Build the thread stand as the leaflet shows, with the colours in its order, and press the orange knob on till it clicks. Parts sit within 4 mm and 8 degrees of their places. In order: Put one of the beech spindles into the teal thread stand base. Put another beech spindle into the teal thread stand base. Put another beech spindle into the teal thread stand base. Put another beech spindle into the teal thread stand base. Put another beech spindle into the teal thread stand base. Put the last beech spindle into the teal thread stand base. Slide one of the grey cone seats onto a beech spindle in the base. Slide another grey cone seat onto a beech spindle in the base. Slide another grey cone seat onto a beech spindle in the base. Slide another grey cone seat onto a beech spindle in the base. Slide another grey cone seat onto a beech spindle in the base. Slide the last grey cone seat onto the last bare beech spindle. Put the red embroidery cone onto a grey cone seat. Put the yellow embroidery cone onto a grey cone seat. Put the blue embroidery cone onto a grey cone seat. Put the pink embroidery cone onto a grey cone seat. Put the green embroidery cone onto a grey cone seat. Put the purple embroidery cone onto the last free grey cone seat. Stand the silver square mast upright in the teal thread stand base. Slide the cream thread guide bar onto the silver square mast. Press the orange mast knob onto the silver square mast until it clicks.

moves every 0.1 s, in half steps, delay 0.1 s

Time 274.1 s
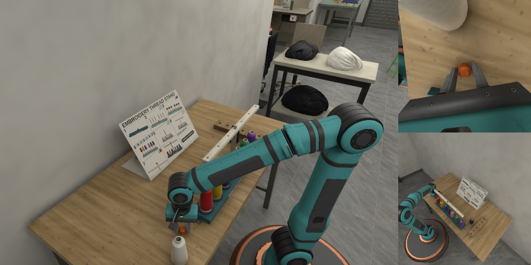C534 R493717399500600501400500502027

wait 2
R502482502
R502464502
R502432502
R502408502
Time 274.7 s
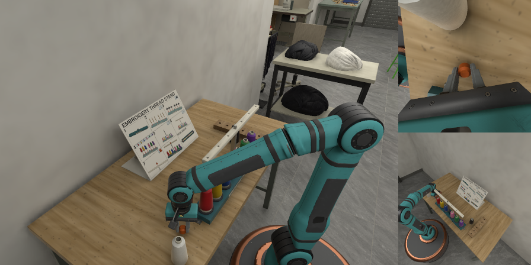C534 R493715399500600501400500502027

R504382504
R506368506
R510360510
R512358514
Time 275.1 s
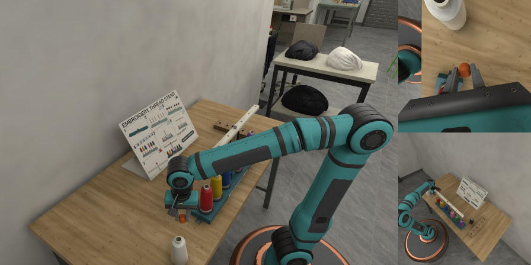C534 R493697400500600501400500502027

R514360518
R517362524
R523364529
R527368535
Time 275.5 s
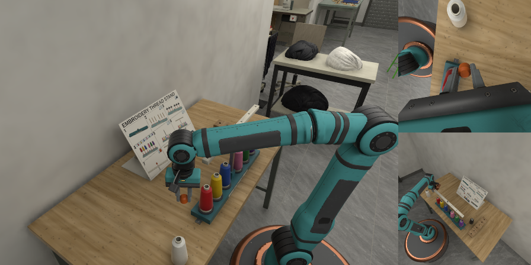C534 R495673402500600500400500502027

R533376541
R537384547
R541398553
R543410559
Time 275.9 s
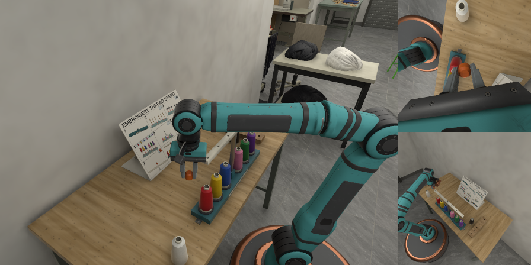C534 R500652409500600500400500502027

R548424563
R550434567500500500500
R556446575
R560456583
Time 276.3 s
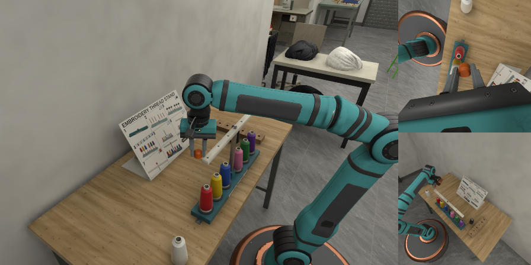C534 R508638420500600500400500502027

R570468594
R575476602
R581482608
R583486612
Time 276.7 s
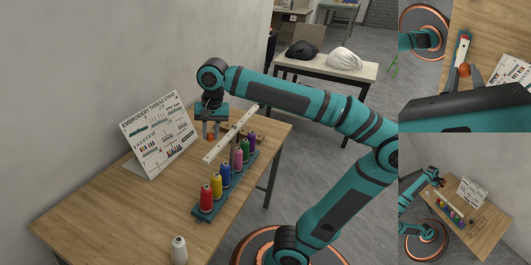C534 R519631435499600499400500502027

R583486614
R583488612
R577494604
R568502590
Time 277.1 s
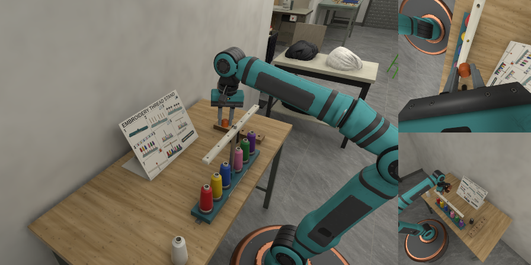C534 R533629454499600499400499502027

R552512571
R537518549
R521520527
R510516512
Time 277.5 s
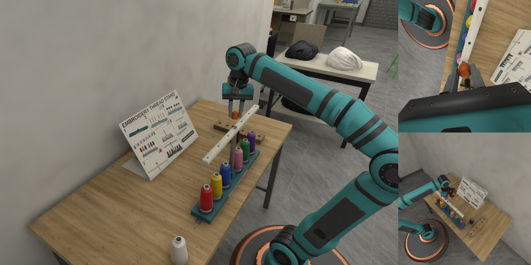C534 R542630468500600500400500502027

hold
hold
hold
hold
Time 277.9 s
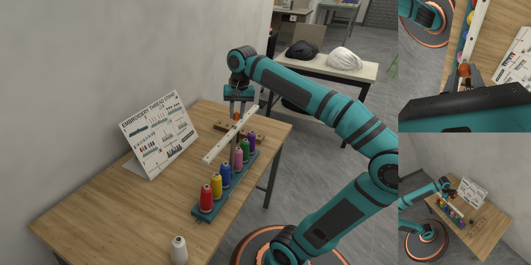C534 R543632469500600500400500502027

R502516498
R502530498
R502540498
R502534498
hold
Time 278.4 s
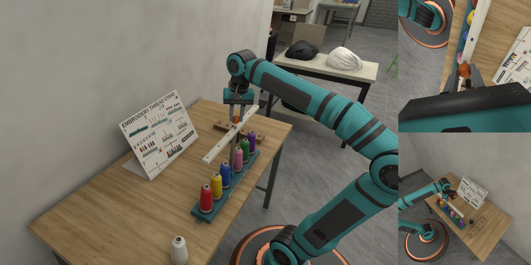C534 R543636469500600500400500502027

R502508498
hold
hold
R502500500
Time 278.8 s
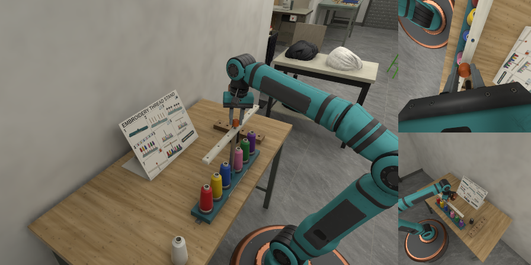C534 R543639469500600500400500502027

R502502500
R502504500
R502506500
R502508500
R502510498
